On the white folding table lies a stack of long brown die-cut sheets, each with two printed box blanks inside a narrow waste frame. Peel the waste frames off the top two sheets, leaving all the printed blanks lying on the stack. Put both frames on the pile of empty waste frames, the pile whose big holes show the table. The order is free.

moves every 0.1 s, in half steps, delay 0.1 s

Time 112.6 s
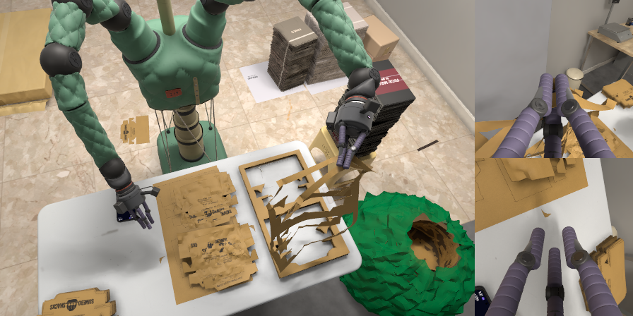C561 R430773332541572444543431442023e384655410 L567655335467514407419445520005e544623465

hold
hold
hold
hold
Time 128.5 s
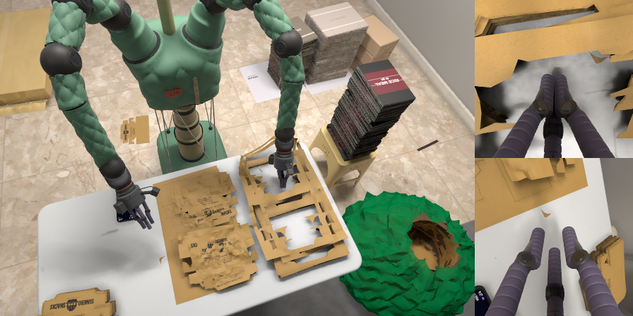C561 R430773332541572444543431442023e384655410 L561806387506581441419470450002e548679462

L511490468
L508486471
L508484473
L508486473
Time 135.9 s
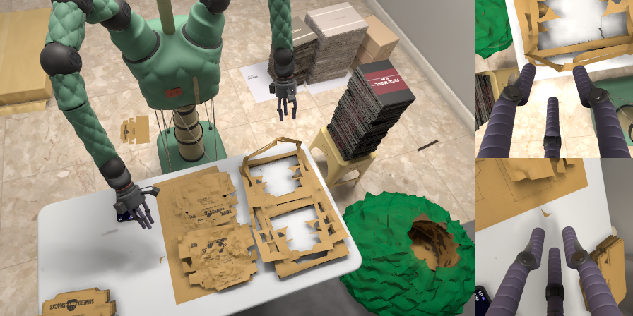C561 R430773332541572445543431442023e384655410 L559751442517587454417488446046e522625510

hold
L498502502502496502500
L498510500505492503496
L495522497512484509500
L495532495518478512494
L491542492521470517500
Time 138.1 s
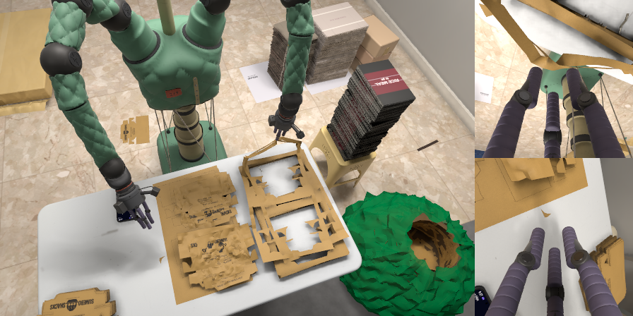C561 R430773332541572444543431442023e384655410 L554778436497600504467503406031e547640475

L498512502
L497528504
L495544505
L497554504
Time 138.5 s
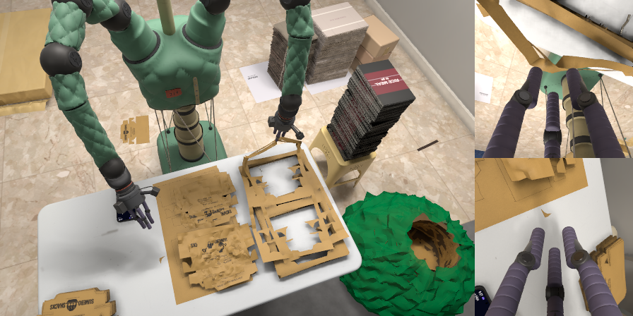C561 R430773332541572445543431442023e384655410 L554781436497600504467503406031e548643474

L497558504
L498560502
L498560502
L498562502
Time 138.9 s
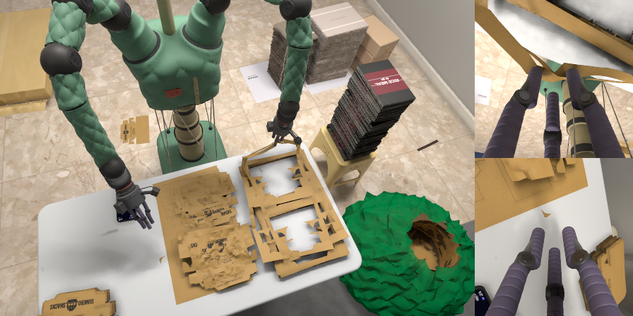C561 R430773332541572444543431442023e384655410 L554791436497600504467503406031e549651472

L500562502
L500560502
L500554502
L498548502
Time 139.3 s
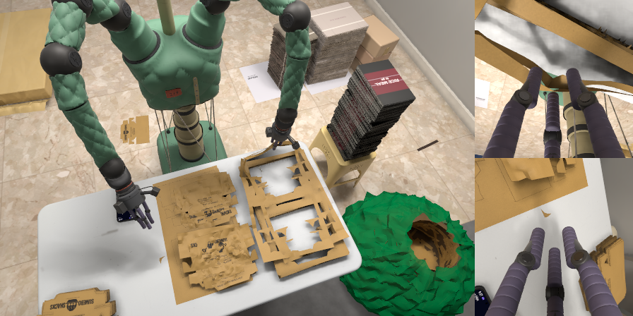C561 R430773332541572444543431442023e384655410 L554801436497600504467503406031e550660470

L498538502
L500530502
L500522502
L500516502
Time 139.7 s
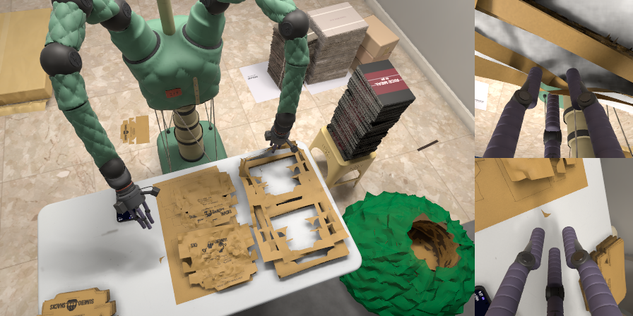C561 R430773332541572445543431442023e384655410 L554807437497600504467503406031e551666469

L500510502
hold
hold
hold
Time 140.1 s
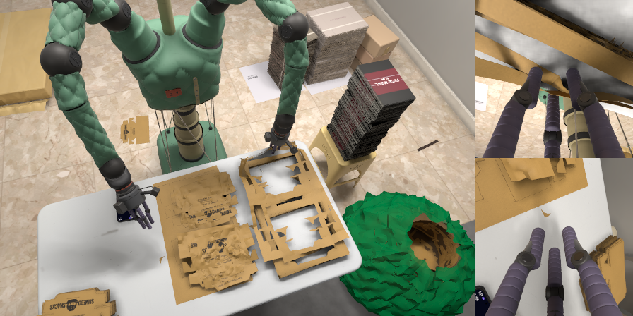C561 R430773332541572445543431442023e384655410 L554808437497600504467503406031e551667469

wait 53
L498496500
L500488498
L501478494
L504468491
L503460486
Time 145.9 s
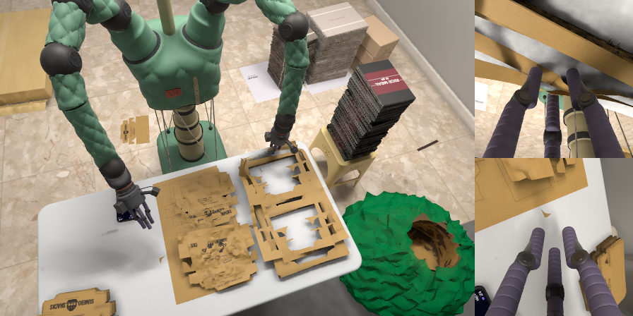C561 R430773332541573445543431442023e384655410 L554806436497600504467503406031e550665469

L503456486
L505452487
L505448485
L506442483
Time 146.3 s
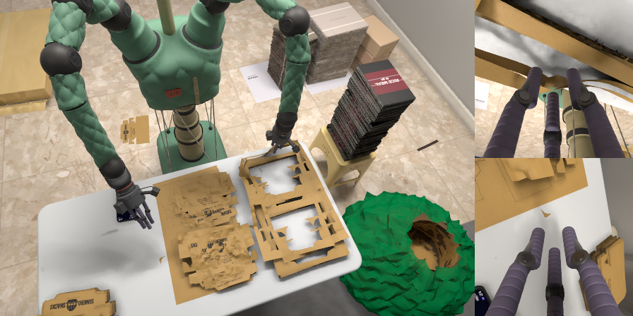C561 R430773332541572445543431442023e384655410 L555800433497600504467503406031e550659468

L503434484
L502424490
L503410495
L500402500
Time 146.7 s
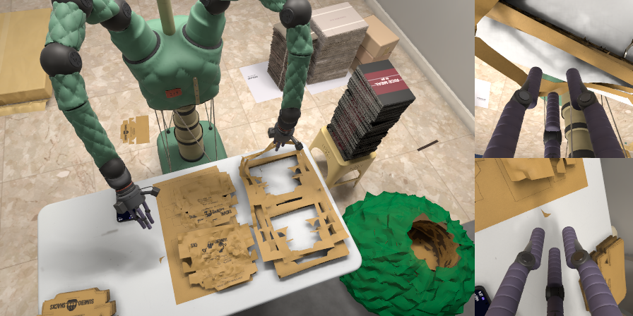C561 R430773332541573445543431442023e384655410 L556789431497600504467503406031e549650469

L503396505
L508392510500500500505
L517390518
L523388525500500500509
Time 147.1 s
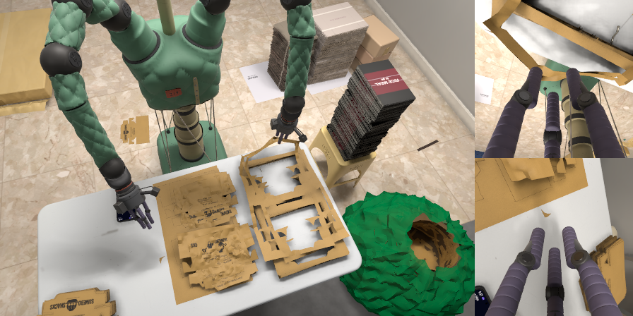C561 R430773332541572445543431442023e384655410 L557773432498600503467502406031e547636474

L528394530
L526404530
L520432523502500502500
hold
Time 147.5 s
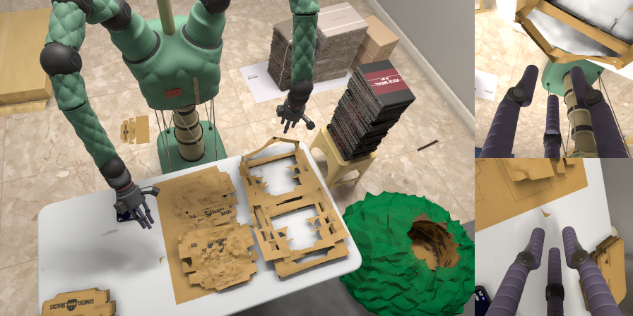C561 R430773332541572445543431442023e384655410 L561757436498600503467502406040e545625481

hold
hold
hold
hold
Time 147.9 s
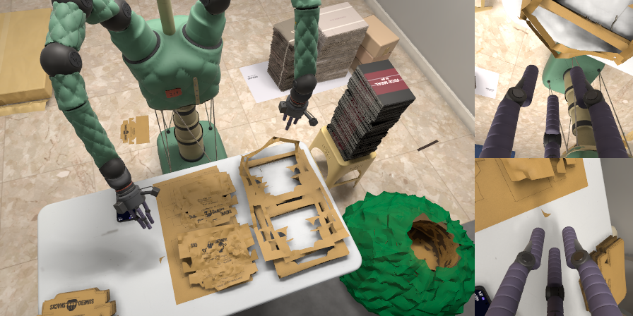C561 R430773332541573445543431442023e384655410 L562756437497600504467503406040e545624482

hold
L500496502
hold
hold
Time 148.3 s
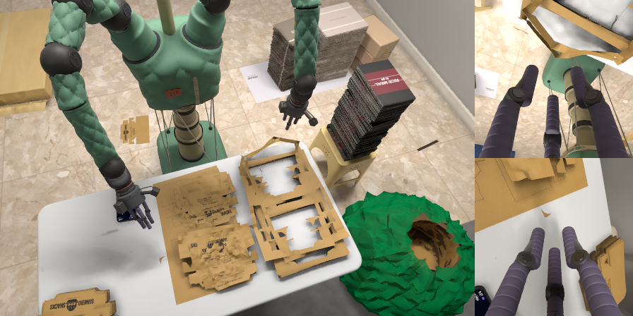C561 R430773332541572444543431442023e384655410 L562756437497600504467503406040e545624482

hold
hold
hold
hold
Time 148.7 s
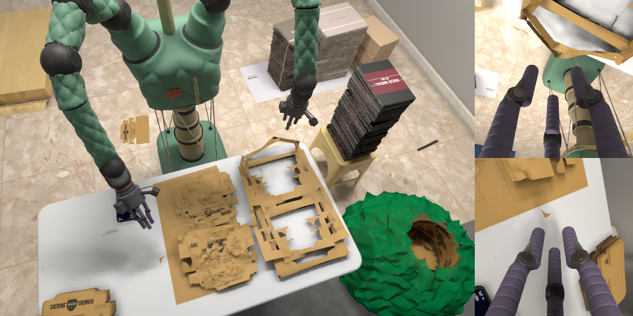C561 R430773332541572445543431442023e384655410 L562756437497600504467503406040e545624482

done
